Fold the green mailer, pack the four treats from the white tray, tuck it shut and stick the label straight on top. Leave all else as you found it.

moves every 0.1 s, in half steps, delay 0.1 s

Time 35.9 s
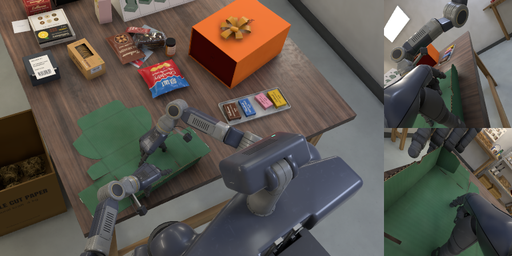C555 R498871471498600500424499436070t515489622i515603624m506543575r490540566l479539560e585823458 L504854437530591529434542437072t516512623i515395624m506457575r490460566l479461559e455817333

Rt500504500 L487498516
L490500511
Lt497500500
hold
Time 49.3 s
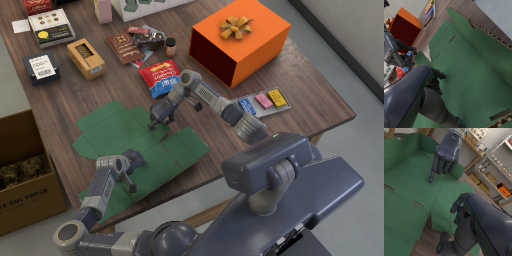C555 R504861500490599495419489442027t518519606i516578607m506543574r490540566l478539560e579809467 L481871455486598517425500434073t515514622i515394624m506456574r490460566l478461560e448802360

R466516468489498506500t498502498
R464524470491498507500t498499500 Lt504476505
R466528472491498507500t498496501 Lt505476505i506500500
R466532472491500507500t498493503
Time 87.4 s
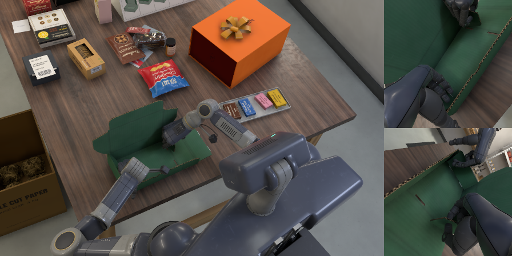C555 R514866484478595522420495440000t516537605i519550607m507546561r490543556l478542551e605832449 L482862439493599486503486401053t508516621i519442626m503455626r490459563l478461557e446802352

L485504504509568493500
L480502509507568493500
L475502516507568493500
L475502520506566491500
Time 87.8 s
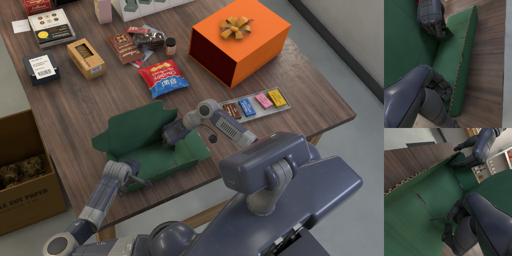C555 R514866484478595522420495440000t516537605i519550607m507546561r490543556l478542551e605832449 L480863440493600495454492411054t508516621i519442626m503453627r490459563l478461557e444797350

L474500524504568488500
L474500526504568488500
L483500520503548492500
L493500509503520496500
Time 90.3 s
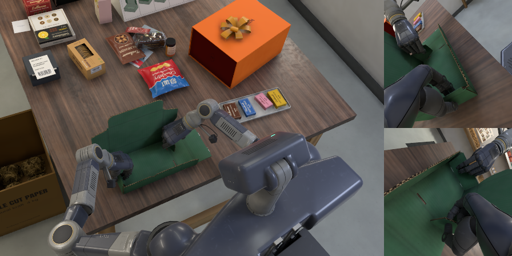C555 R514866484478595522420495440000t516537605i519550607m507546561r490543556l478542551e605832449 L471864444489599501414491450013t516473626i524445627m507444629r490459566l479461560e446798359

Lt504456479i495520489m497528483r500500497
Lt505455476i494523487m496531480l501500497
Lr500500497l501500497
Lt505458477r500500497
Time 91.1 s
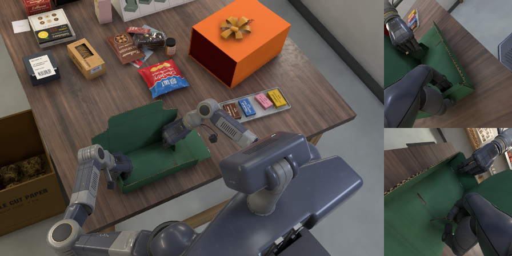C555 R514866484478595522420495440000t516536605i519550607m506546561r490543556l478542551e605832449 L470864444486599501414489451006t516466625i523446625m507445628r490460559l479461554e445797359

L492518497487498504500
L492526499481498507500
L492534497483498505500r499499498l500499499
L491542494t505456476i495519491m497527484
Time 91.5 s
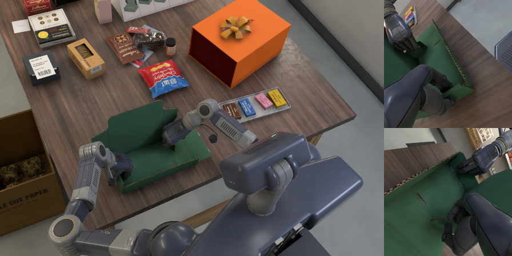C555 R514866484478595522420495440000t516536605i519550607m506546561r490543556l478542551e605832449 L470865444484599494414483451005t516467625i524447624m506447627r490459557l479460552e446796364

hold
hold
L489536494
hold
hold
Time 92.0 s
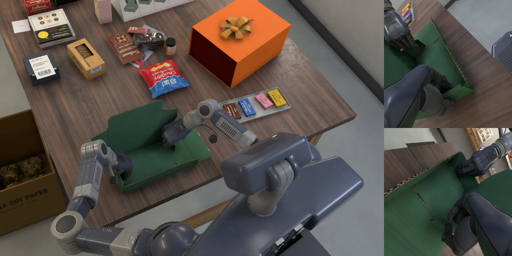C555 R514866484478595522420495440000t516537605i519550607m506546561r490543556l478542551e605832449 L470866444484598493414483451003t515468625i522450624m506449626r490458556l478459551e447796364

Lt504461481i497512494m498520489r500499499l500499499
L489538494t504466485i498510495m498517491
L489540494t503469487i498508496m498516492
Lt503472489i499506497m499514493
Lt502473490i499505498m498513494
Lt502474492m499512495
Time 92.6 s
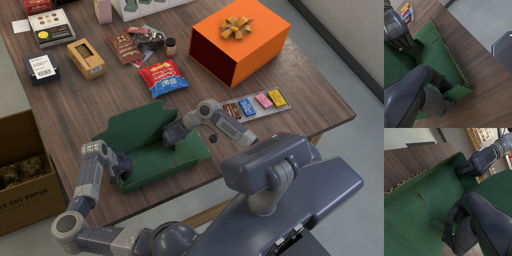C555 R514866484478595522420495440000t516537605i519550607m506546561r490543556l478542551e605832449 L471866444484598492414482451004t515469625i523450623m506450625r490457555l478458550e447796364

Lt502475492i499504499r500500501
Lt502476493m497512495
Li499504499m496511495
Lt502477493
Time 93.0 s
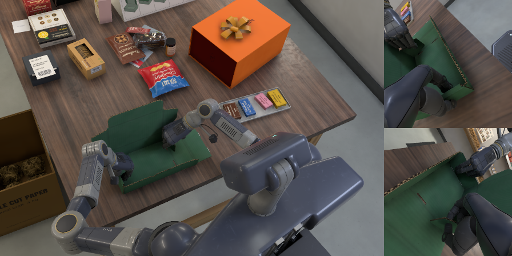C555 R514866484478595522420495440000t516537605i519550607m506546561r490543556l478542551e605832449 L470867444483598493415482451005t515469625i523449624m508449626r490457554l478458550e447796364

L487532492
L487534492i499504498
L487536492t502478493
L487538492
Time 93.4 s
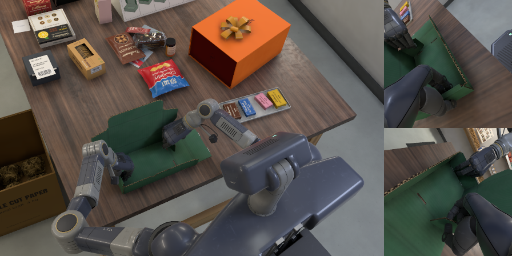C555 R514866484478595522420495440000t516537605i519550607m506546561r490543556l478542551e605832449 L471867444483598492414481452005t515469626i523449624m504449626r490457553l478458550e447796365

L485540492
hold
hold
L485538492
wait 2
R493504503500500500500
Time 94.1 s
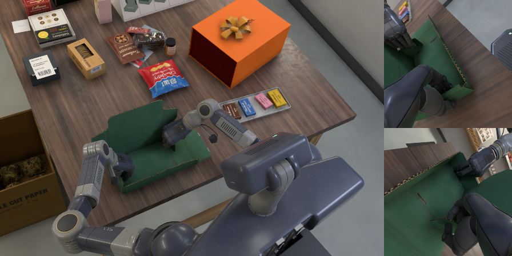C555 R514866484478595522420495440000t516537605i519550607m506546561r490543556l478542551e605832449 L471867444482598493414481452005t515470626i523450624m504449626r490457552l478458550e447797365

hold
R493504503
hold
R494502501
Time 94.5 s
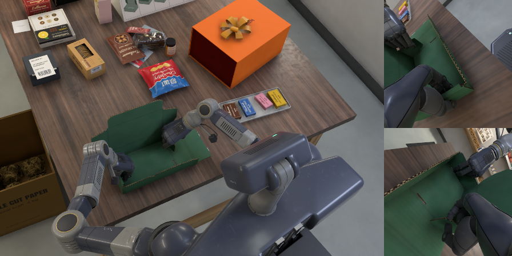C555 R514866484478595522420495440000t516537606i519550607m506545562r490543556l478542551e604832449 L471868444482598492414481452005t515470626i523450624m504450626r490457552l478458550e447797365

hold
R496502501
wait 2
Rt502512493i502489492 L485534490t503467487i498508497m501515492r500500505l501501501
Rt500499500i500499500m500500501 L485530490t505455477i496514493m500521487
Rt500498500i500501500m500500501 Lt506453475i496515492m499522486r500500504
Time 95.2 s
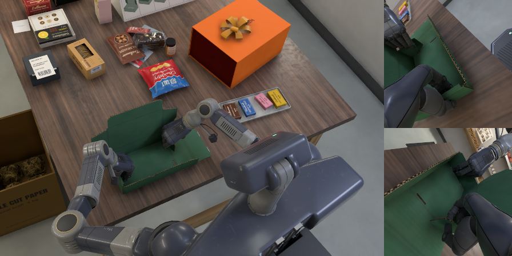C555 R514866484478595522420495440000t516537606i520550608m507545562r490543556l478542551e604832449 L470868444482598493414480452003t515469625i524451623m506451625r490457552l478459551e447796365

R496498499498500500500t500497500i499503500m499500500
R501476492494506501500t500496500i499504500m500500499 L487530490i494512493l500499500
R506452485489512504500t500493500i498511500m500500502r500499502l500499501 Li495513493r499499504
R504436472487516508500t500486500i498518500m500498506r500500504l500500503 Li497515492
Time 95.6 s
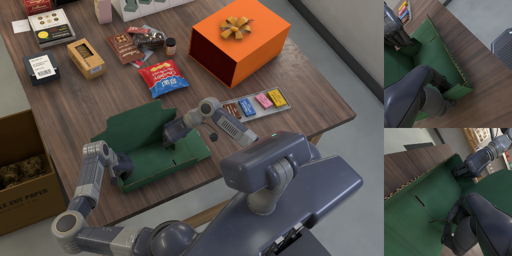C555 R515861483477596519418491444004t516531606i519556608m506545562r490543556l478542551e606833448 L470868444482598493414481452003t516469625i519451623m506450625r490457552l478458551e447797364

R497432457486518510500t500489501i498517500m500499506r500499504l500499504
R486450435488516510500t501494500m500500506r500497504
R479472418489514508500m500500506r500498504l501498504
R474484411489516508500m500500505r500499505
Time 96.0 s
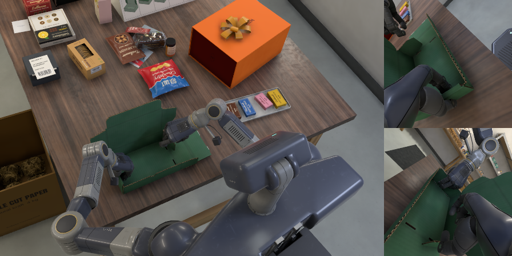C555 R513850469472595513413480456023t516521606i517573608m506544570r490540562l478540556e607838440 L470868444482598494414481452003t516469625i521451623m506450625r490457552l478458551e447797364

R475486417489514508500m500500504l501499503
R482492447493508505500m500500502
R491498482r500500501l500500502
Rl500500501
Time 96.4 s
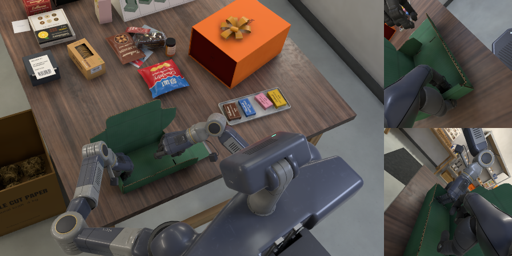C555 R510847458469594510411474463023t517521606i517573608m506544574r490540566l479539559e606842432 L470868444482598494414482452003t516469625i521451623m506450625r490457552l478458551e447797364

hold
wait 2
R494502499
R492502497
hold
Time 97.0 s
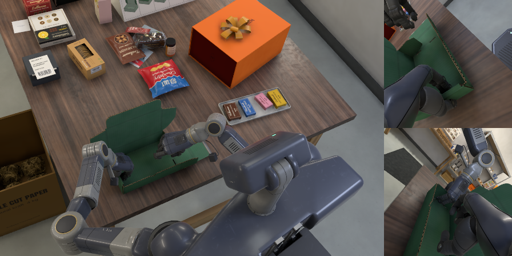C555 R510847458469594510411474463023t517521606i517573608m506544574r490540566l478539560e605842432 L470868444482598494414482452003t516469625i521451623m506450625r490457552l478458551e447797364

hold
hold
R476508462494508509500t500505500i500495500e500514460
R453516424489518519500
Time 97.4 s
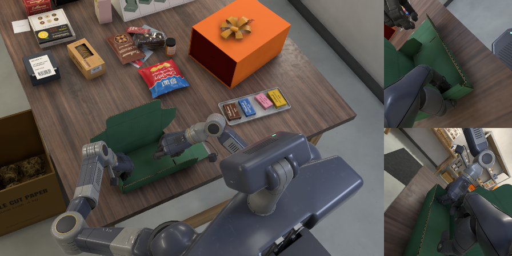C555 R508848454466594509411471465021t517522606i517572608m506544574r490540566l478539560e606843429 L470868444482598494414481452003t516469625i521451623m506451625r490457552l478458551e447797364

R443518410487520520500i500495500
R438522415489518519500t500502500i500495500
R428532428494512511500i501495500
R424544444t501502500i501495500
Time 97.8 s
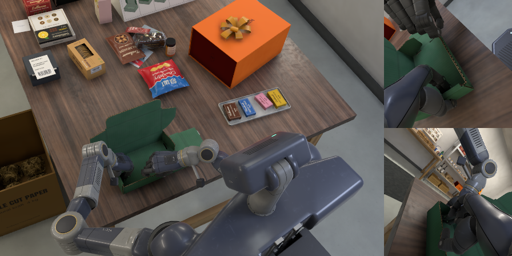C555 R494853436456589507412458479013t517526606i517565608m506544574r490540566l478539560e603847411 L470868444482598494414482452003t516469625i521451623m507450626r490457552l478458551e447797364

R436552468t501503500i501495500
R454554487t500504500i500495500
R471536504t500504500i500495500
R481514515t500504500i501495500
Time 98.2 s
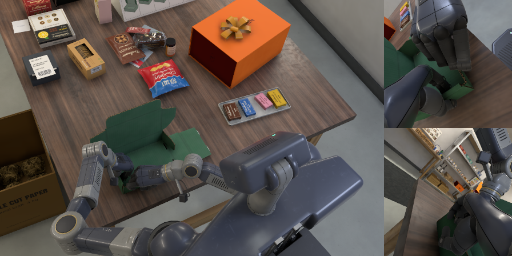C555 R484862432456589507412458479006t517530606i518559608m506544574r490540566l478539560e601846418 L470868444482598494414482452003t516469625i521451623m507450625r490457552l478458551e447797364

R487502520t500503500i501495500
R488502524500500500500t500503500i500495500
R485504528t500504500i500496500
R485504534t500504500
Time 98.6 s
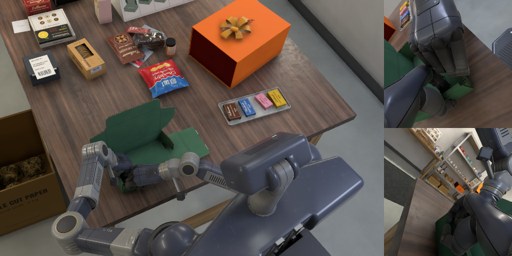C555 R482862434455589506412457478000t517534606i520551606m506544574r490540566l479539559e600845423 L469868445482598494415481451003t516468625i521451623m506451625r490457553l478458551e447797364

Rt500504500
R494506525t500504500
Rt500505500
Rt500506499
Rt500506499
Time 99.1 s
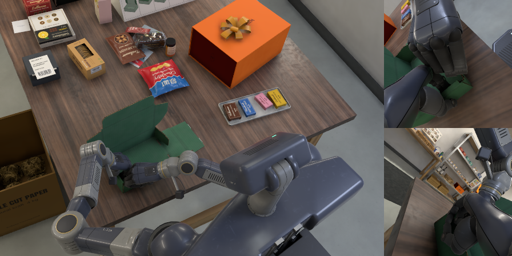C555 R482862434454589506413457477000t517538608i520549606m506544574r490540566l479539559e600844424 L469868445483598493415482451003t517468625i521451623m506451625r490456556l478458551e447797365

Rt501504497i500500501
Rt502512493i501493496m500500498r500500498l500500498 Lt504457478i498514493m497520488
Rt503520486i503486490m500500497r500500497l500500497 L498526488499494496500t503463483i499510495m498516490
Rt504524482i504483485m500500497r500500497l501500497 L496524487502488490500t502467486i499508496m498514492
Rt504523483m500500497r500500497l501501497 L494522487504484486500t501470488i499506497m498513493r500501500
Rt504522485i504483485m500500497r500500497 L500520486504486486500t501472490i499506498m499511494
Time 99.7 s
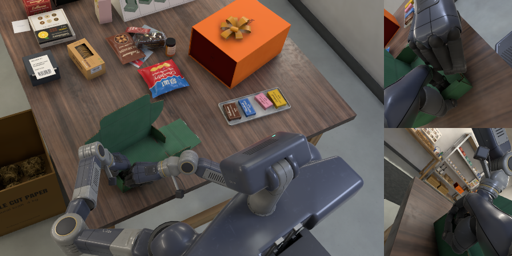C555 R481861435454589506413457478000t517540605i520548606m506544571r490540563l479539556e600844424 L468868445487599494418486445003t517469625i522450623m506452625r489456556l478458551e447799361

Rm500500497r500500497l500500498 L500524486502492488500t501473491i499505498m498510495
Rm500500497r500500497l500500498 L504528488501496492500t501474491i499504498m499509495
Rt504521486i504484486m500500497l500500498 Lt501475492
Rm500500497r500501498l500501498 L504526490499500496500t501475492i500503499m498508496
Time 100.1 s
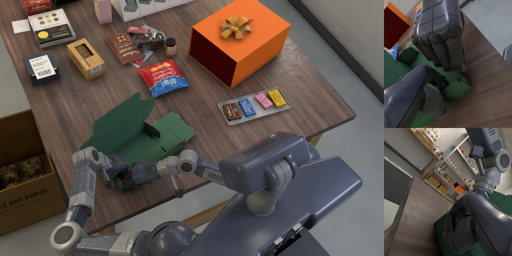C555 R481861435454589506413457478000t517540606i520548607m506544567r490540559l479540553e600844425 L467868444492600497420492440004t516470625i522451623m507453624r489456556l478458551e447801358

Rm500500497
Rm500501498r500501499l500501499 Lt501476492i499502499m499507497
Rr499501499l500501499
Rm500501499 Lt501476493i499502499
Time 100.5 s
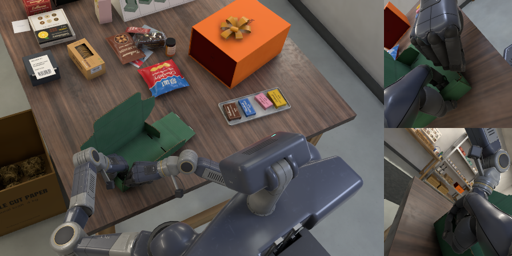C555 R481861435455589506413457478000t517540606i520548607m506545564r490541558l479541552e600844425 L468869444492600497420492441004t515471625i522451623m506453624r489456556l478458551e447801358

Rr500501499
Rr500502499
hold
hold
hold
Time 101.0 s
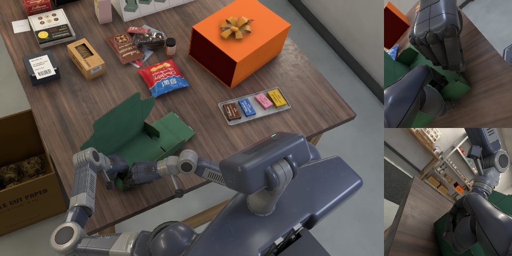C555 R481862435455589506413457478000t517540606i520548607m506545563r490543556l478541551e600844425 L468869444493600496420492441004t515471626i522450623m505453624r489456556l478458551e447801358

hold
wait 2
R511506510500480498500t504518492i503486492m500499501r500500501l500500501 L499514492493482503500t504466487i499507497m500511494r500501501l501501501
R525498506500460498500t502497513i497508514m500499505r500500503l501498502e510484554 L497510493488468510500t506454477i497514493m499517489e490480496
R545476497498462500500t499465520i495543520m500499508r500499505l501498506e519488535 L499508496491476507500t507453475i497515492m498520487l501500500
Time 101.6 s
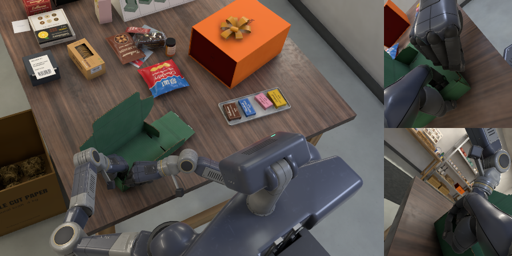C555 R482862436455589504414457473000t517541606i520549607m506545563r490543557l478541551e600844427 L467869444491599494423490437004t514470626i522450623m505453624r489456556l478458551e447801358

R564456494498476500500t498452514i496555513m500499509r500499505l501498507e527498498 Li496514493r500501500
R576440496t499458504e531506472 L503506492500496498500t506453475
R581436503t499476497i500518496m500500503r500500502l500500503 L506506491
R584450517497494495500i501505498r500500502 L521506483498504500500
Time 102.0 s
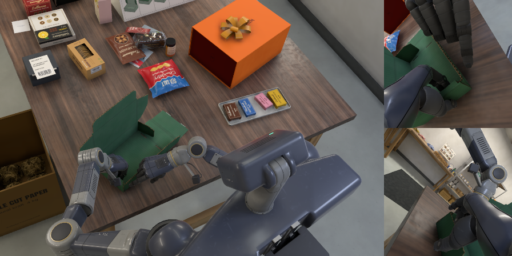C555 R496852436454589495420457458063t515494625i515602625m506543573r490542563l479539559e607844425 L467869444489599490431485430003t516470625i524451623m506452625r490457557l478458551e445798358

R586468534491490493500 L535506473496510501500
R589476542489490492500 L541506468496512501500
R591478541489490494500r500499501 L546506467495512503500
R589476538489490494500e529488523 L543506468495512503500e497494495
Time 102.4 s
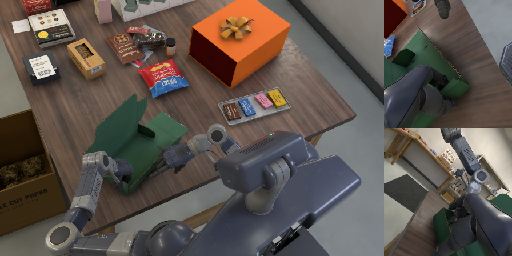C555 R514845443458590488421457456070t515488623i516601625m506544574r490542564l479539560e611844424 L473869439487599489427483434003t517470625i524450624m506453625r490457557l478458551e445798355

R587480538491490493500r500499501e532486529 L537506471496510501500
R576504534491492493500r500499501e524490514 L521506481
R561526526493494495500e514498498 L510506489498504502500
R534524513e509500497
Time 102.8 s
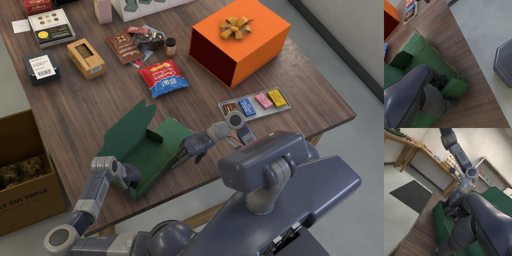C555 R531844450462590479422457454070t515488623i516601625m506544574r490540566l479539560e616842425 L478869435486598490424482438003t518470625i524450624m506453625r490457556l478458551e444797354

R512510502498498498500e504498503
Re501496506
R502500498 Lt502453475i495516491
hold
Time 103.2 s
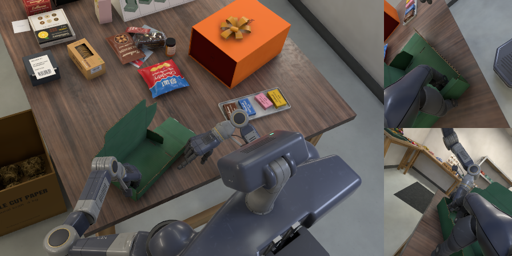C555 R534846451464590477423457453070t515488623i516601625m506544574r490540566l479539560e616842425 L478869435486598490423482438003t518470625i524450624m506453625r490457556l478458551e444797354

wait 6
Lt501454476m497520486
hold
hold
hold
hold
hold
R488508526500482500500 L503512496
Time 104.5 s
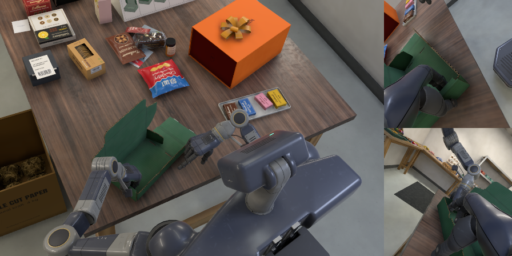C555 R534846451464590478422457453070t515488623i516601625m506544574r490540566l479539560e616842425 L478869435485598490423482439003t517469625i521450623m506453625r490457556l478458551e444797354

R475514555500466498500 L503518496
R469516570502462500500
R468518564502466500500 L503518496t505453475i498515492m497519488
R478530539500478500500
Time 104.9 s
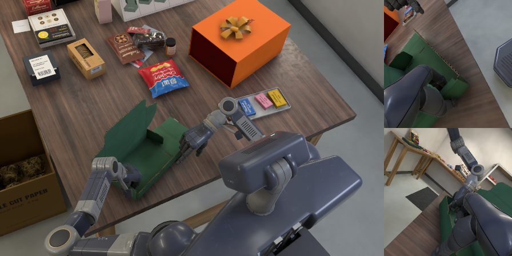C555 R529849462470591470435458436070t515488623i516601625m506544574r490540566l479539560e612830450 L479869435485598490423482438003t517470625i521451623m506453624r490457556l478458551e445797354

R494542513
R502542498
R500530500
R488514522
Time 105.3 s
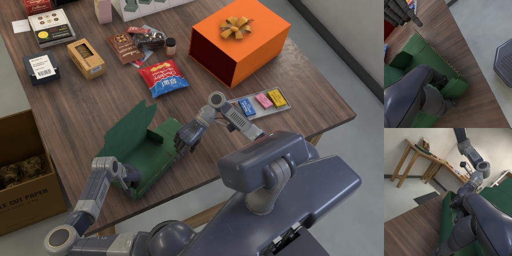C555 R527857465472591468440458432070t515488623i516601625m506544574r490540566l479539560e610830451 L478869435485598490423482438003t518470625i524451623m506453624r490457556l478458551e445797354

R473500542
R458496546
R446494536e455464542
R438494519e452468533
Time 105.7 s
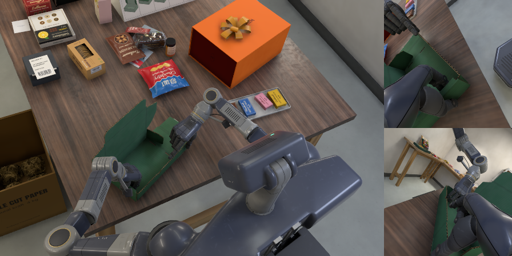C555 R520858473473591468439458433070t516488623i516601625m506544574r490540566l479539560e602824459 L478869435485598490423482438003t518470625i524451623m506454624r490457556l478458551e445798354

R435494504
R437496488
R442496473
R452498456
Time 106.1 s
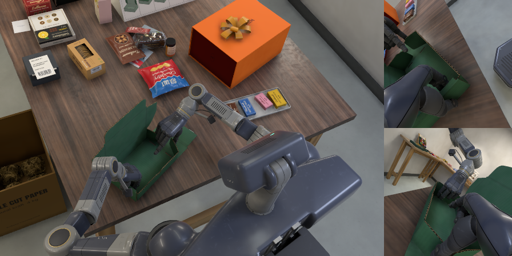C555 R507857473473591468439458433070t516487623i516601625m506544574r490540566l479539560e592821462 L478869435485598490423482438003t518470625i524451623m506454624r490457556l478458551e445797354

R464498444
R481500438
R496502437t499502501e522524479
R507502444
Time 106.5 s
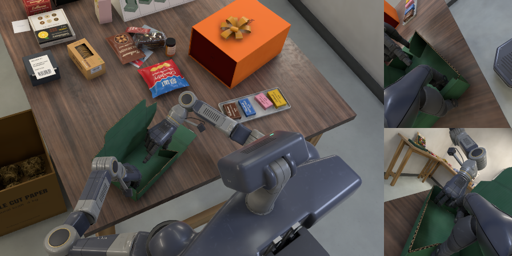C555 R500857461473591469439458432071t515486623i516601625m506544574r490540566l479539560e593825458 L478869435485598490423482438003t518470625i524451623m506453624r490457556l478458551e445797354

R515504454t500503501
R517504466
R516504476
R510502487
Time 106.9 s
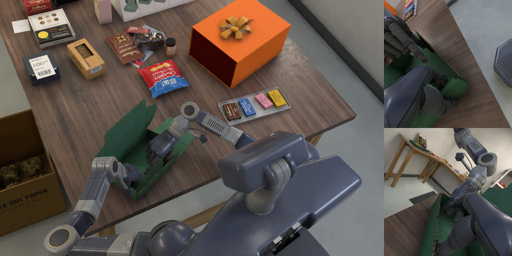C555 R503857452472591469439458432069t513488623i516601625m506544574r490540566l479539560e598830453 L478869435485598490423482438003t518470625i524451623m506453625r490457556l478458551e445798354

R505502495500502500500t503501501
R505502493500506500500t505500500 L503510492
R510500487500512500500 L503504492
R513500482500518500500t505501501 L503502494
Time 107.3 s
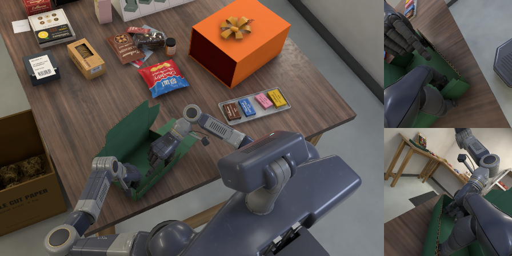C555 R504858451471591470437458434069t513488623i516601625m506544574r490540566l479539560e601832450 L479869435485598490423482439003t518470625i524451623m507453625r490457556l478458551e444797354

R516500474500522500500
R515498472500524500500t503500500
R512494476500524500500 Li495514493m497521486
R505466505500520500500e517506484 L500506498
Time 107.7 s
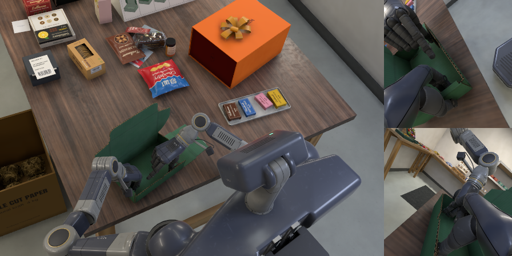C555 R507857446467591475428458445069t515488623i516601625m506544574r490540566l479539560e607839439 L479869434485598489423482439003t517470625i524452623m507452625r489457556l478458551e445797354

R505436533500516500500e508484526 L500508500
R521422534500510500500e513480532
R537426520
R531454509t499499500 L500508500
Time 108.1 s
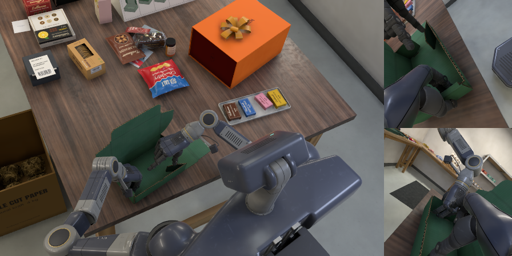C555 R510844451464591479422458453069t518489623i516601625m506544574r490540566l479539560e610835443 L479869434485598489423482439003t516470625i524452623m506452625r489456556l478458551e445797354

Rt498499500
hold
R498500500t499500500
Rt499500500
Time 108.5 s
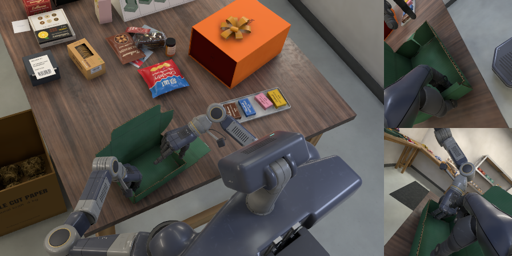C555 R513840451464591478422458453070t516488623i516601625m506544574r490540566l479539560e610835444 L479869434485598489423482439003t516470625i524452623m506452625r489456556l478458551e445797354

Lt507452475m497521485r500500499
hold
R510504514500498498500
R526512541503496494500
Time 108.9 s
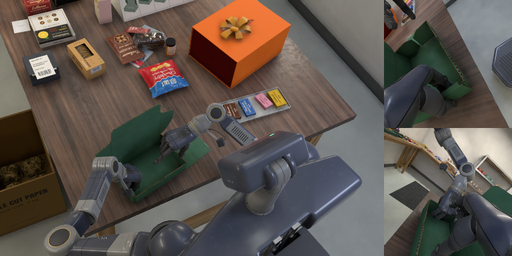C555 R513840452465591478423458452070t515488623i516601625m506544574r490540566l479539560e610835445 L479869434485598489423482439003t517470625i525452623m506452625r490456556l478458551e445797354

R539520563506494491500
R544522570508492489500
R546522570508492489500
R544520570508494489500e511468536
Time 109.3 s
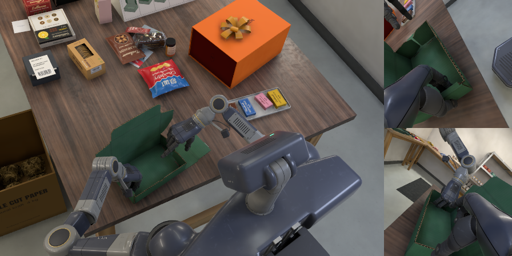C555 R521844465472594481422466447070t515488623i516601625m506544574r490540566l479539560e612830451 L479869434485598489423482439003t517470625i525452623m506452625r490456556l478458551e445797354

R544522570508494489500e511466536
R544522570508492489500
R534518554506494491500
R518508527
